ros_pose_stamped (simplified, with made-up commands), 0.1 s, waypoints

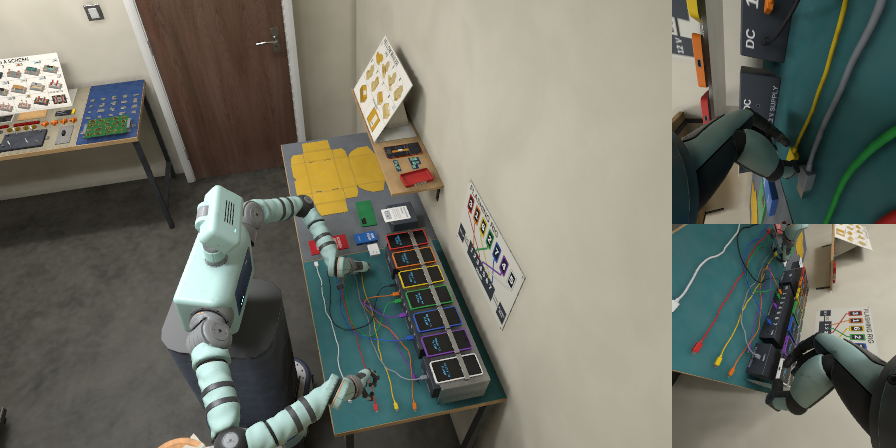R 531 -267 224, 56 -11 -82, 20 98 0, 11, tips 15 23 91, 14 56 92, 6 37 63. L 446 331 13, -7 55 -83, -97 -22 -6, 14, tips 12 -21 105, 13 -58 105, 6 -37 62. Base. Camera 523 -867 1635, -9 66 -75, 99 10 -3
right_pose: {position: {x: 0.5309, y: -0.2674, z: 0.2242}, orientation: {x: 0.096, y: 0.949, z: -0.028, w: 0.299}}
right_gripper: {position: 0.0107}
right_thumb: {thumb_x: 0.0146, thumb_y: 0.0230, thumb_z: 0.0909}
right_index: {index_x: 0.0145, index_y: 0.0557, index_z: 0.0916}
right_middle: {middle_x: 0.0055, middle_y: 0.0368, middle_z: 0.0626}
left_pose: {position: {x: 0.4464, y: 0.3314, z: 0.0128}, orientation: {x: -0.754, y: 0.590, z: 0.205, w: 0.201}}
left_gripper: {position: 0.0136}
left_thumb: {thumb_x: 0.0121, thumb_y: -0.0209, thumb_z: 0.1045}
left_index: {index_x: 0.0129, index_y: -0.0576, index_z: 0.1054}
left_middle: {middle_x: 0.0056, middle_y: -0.0366, middle_z: 0.0623}
base: {forward: 0.0000, left: 0.0000, turn_left: 0.000}

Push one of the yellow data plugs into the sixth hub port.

right_pose: {position: {x: 0.5314, y: -0.2672, z: 0.2252}, orientation: {x: 0.099, y: 0.948, z: -0.028, w: 0.301}}
right_gripper: {position: 0.0097}
right_thumb: {thumb_x: 0.0145, thumb_y: 0.0231, thumb_z: 0.0909}
right_index: {index_x: 0.0151, index_y: 0.0548, index_z: 0.0915}
right_middle: {middle_x: 0.0055, middle_y: 0.0369, middle_z: 0.0627}
left_pose: {position: {x: 0.4450, y: 0.3327, z: 0.0108}, orientation: {x: -0.739, y: 0.609, z: 0.188, w: 0.220}}
left_gripper: {position: 0.0066}
left_thumb: {thumb_x: 0.0131, thumb_y: -0.0259, thumb_z: 0.1046}
left_index: {index_x: 0.0129, index_y: -0.0523, index_z: 0.1054}
left_middle: {middle_x: 0.0056, middle_y: -0.0369, middle_z: 0.0622}
